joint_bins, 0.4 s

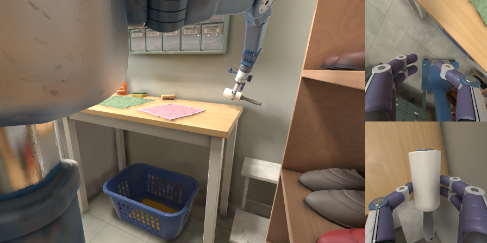R joints 132 62 59 -18 -39 -3, 571 -673 880, 46 1 -89, 64 -69 33, 42, tips 0 -29 145, 12 30 146, -12 30 146. L joints 125 0 67 0 -57 90, 657 225 922, 0 0 -100, 0 -100 0, 31, tips 0 25 146, 12 -23 147, -12 -23 147. Torso joints 688. Camera -317 -176 1019, 93 -22 -29, -22 -98 2

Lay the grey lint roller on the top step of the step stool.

104 147 98 153 128 93 55 128 128 128 128 128 128 128 128 128 128 128 128 128 128 128 63 128 128 128 128 128 128 128 128 128 128
